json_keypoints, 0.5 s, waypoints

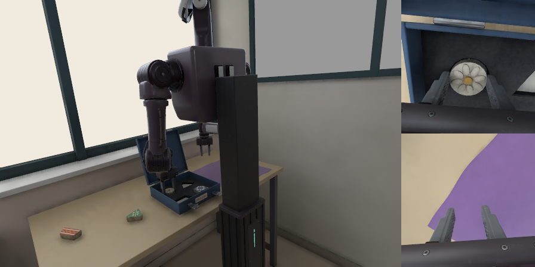R 481 -345 107, 0 0 -100, -71 -71 0, 41. L 349 57 40, 0 0 -100, 1 -100 0, 57. Base. Camera -635 640 612, 74 -63 -23, -66 -75 -7
{"right": {"points": [480.0, -345.5, 227.1, 502.1, -323.9, 107.3, 459.1, -366.9, 107.0]}, "left": {"points": [348.9, 57.4, 160.2, 349.2, 18.9, 40.3, 348.6, 95.4, 40.1]}, "base": [0.0, 0.0, 0.000]}

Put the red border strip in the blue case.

{"right": {"points": [480.3, -345.2, 227.2, 502.3, -323.7, 107.3, 459.3, -366.7, 107.1]}, "left": {"points": [348.6, 57.0, 168.4, 349.1, 11.0, 48.5, 348.3, 102.6, 48.3]}, "base": [-0.2, -0.2, 0.000]}
